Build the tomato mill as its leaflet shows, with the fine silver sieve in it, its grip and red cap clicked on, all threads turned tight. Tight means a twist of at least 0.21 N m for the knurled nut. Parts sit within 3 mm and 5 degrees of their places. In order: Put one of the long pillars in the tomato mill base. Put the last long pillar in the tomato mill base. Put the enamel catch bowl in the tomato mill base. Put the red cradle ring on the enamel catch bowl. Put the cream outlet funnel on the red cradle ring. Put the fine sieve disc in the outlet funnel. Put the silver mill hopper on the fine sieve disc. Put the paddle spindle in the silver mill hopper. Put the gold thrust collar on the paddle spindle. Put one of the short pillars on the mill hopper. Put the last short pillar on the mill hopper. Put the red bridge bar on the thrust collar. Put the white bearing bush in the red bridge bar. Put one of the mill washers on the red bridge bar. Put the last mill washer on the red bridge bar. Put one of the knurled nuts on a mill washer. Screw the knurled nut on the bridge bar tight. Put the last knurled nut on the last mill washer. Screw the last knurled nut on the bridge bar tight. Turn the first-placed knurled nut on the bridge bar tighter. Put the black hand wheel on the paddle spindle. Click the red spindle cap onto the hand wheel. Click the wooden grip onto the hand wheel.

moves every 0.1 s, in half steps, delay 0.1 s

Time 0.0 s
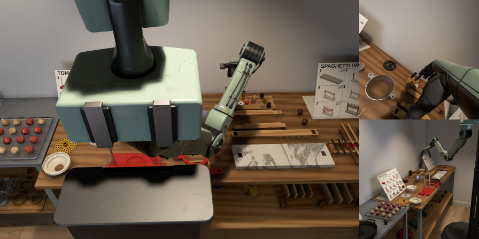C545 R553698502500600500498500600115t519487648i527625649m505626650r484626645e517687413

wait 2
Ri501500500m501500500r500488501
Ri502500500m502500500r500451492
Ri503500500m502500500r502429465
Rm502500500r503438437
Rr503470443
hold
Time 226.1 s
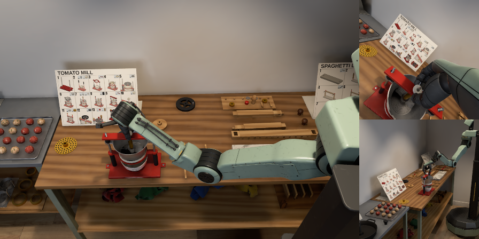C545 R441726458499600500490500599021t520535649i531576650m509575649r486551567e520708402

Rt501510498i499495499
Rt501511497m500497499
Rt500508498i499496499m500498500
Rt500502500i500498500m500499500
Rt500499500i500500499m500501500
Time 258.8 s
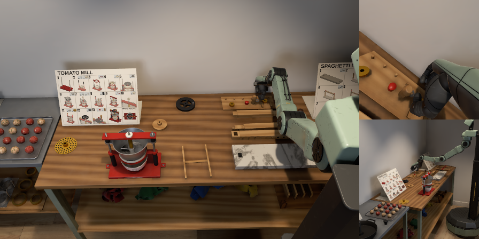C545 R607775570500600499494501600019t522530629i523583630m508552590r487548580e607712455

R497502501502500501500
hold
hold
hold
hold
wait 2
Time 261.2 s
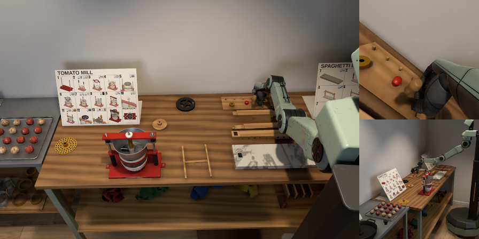C545 R607785570500600500494500600009t522535629i524575630m508552590r487548580e607710456

Rt500503500i500495500
Rt500499500i500499500
Rt500501499i500498499m500500498r500500498
Rt501503498i501497498m500499496r500500496
R500498500t501504498
R500490500i500496499m500500496r500500496
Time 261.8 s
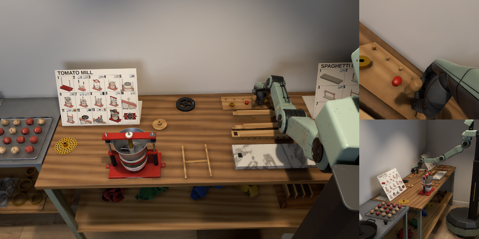C545 R607785570500600500494500600007t523536629i524573630m508552587r487549577e607711456

R500482500m500500496r500500497
R500480500m500500496r500500497
R506474496i501496498m500500496r500501497
R516462487498498499500
R516450476498496499500t499503499m500501497r500501497
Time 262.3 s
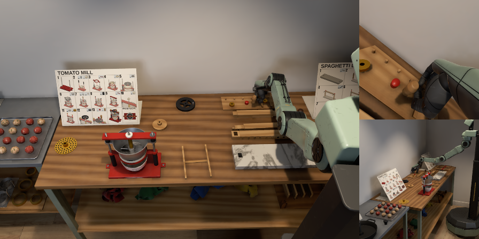C545 R608779569500600500494500600007t523536629i524573631m508552581r487549572e608714453

R507440466500494500500
R482442458500494500500
R446458452m500501499r500501499
R417470449497498501500
R406476449496496500500
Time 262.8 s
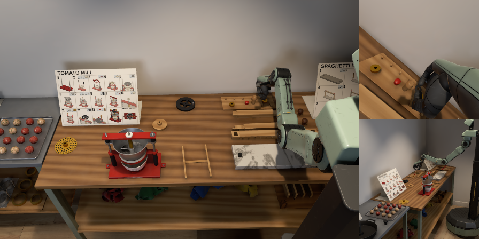C545 R601765558500600501490499599007t522536629i524573631m508553579r486550570e603726443

R406476449
R406476449498498499500
R406474449
R406474449499496502500
R406476449
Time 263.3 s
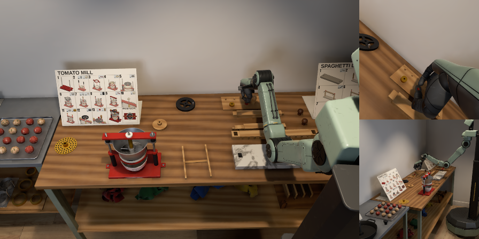C545 R578759545501600500488500599007t522536629i524573631m508553578r486551569e594732436

R405476447497498501500
R404474448497498501500
R406476449498496499500
R406476449
R406474449
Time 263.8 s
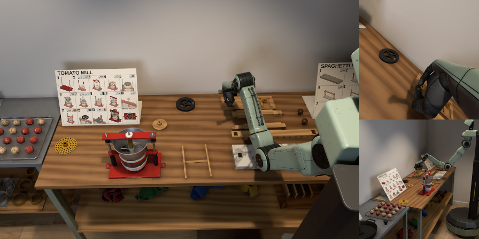C545 R552752531500600500485500599007t522536629i524573631m508553578r486551569e583735429

R407474447499498502500
R409474448499496502500
R408474450
R408474450498498499500
R409476448498498499500
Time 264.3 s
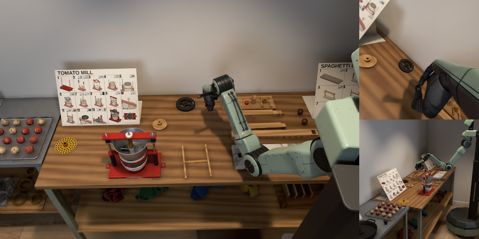C545 R524744516500600500483500599007t522536629i524573631m508553578r486551569e568734424

R409476448499496502500
R408474450
R409474448500498500500
R409474448498498499500
R409476448498496499500
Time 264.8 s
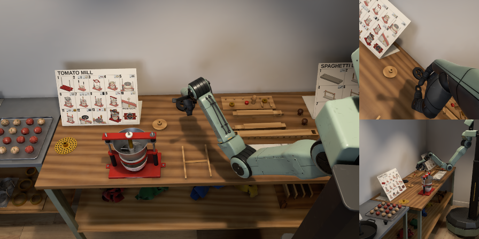C545 R498737501500600500481500598007t522536629i524573631m508553578r486551569e554729421

R408474450
R411474449499498502500
R409474448499498502500
R409474448
R409474448500496500500
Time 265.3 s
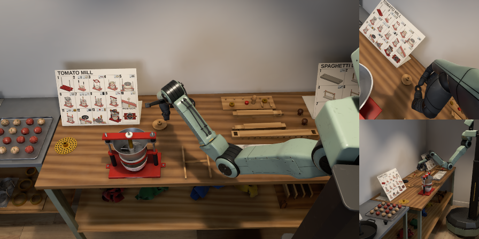C545 R472730487500600500479501598007t522536629i524573631m508553578r486551569e538720416

R410474451
R410474451501498503500
R409476448501498503500
R410478446499496502500
R409482448
